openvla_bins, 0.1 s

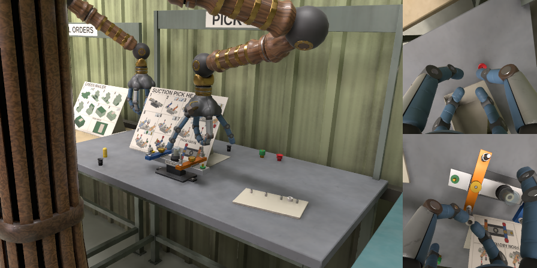R 2 36 1330, -3 96 26, -37 -25 89, 12, tips 0 -16 163, 122 0 174, 0 16 163, -121 0 174. L -293 -119 1812, -3 96 26, 30 -24 92, 42, tips 0 31 179, 31 0 178, 0 -30 179, -30 0 179. Base. Camera 507, 3 -96 -26

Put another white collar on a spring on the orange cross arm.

129 130 127 128 128 128 0 128 128 128 128 128 128 128 128 128 128 128 128 128 128 128 128 128 128 55 128 128 128 128 128 128 128 128 128 128 128 128 128 128 128
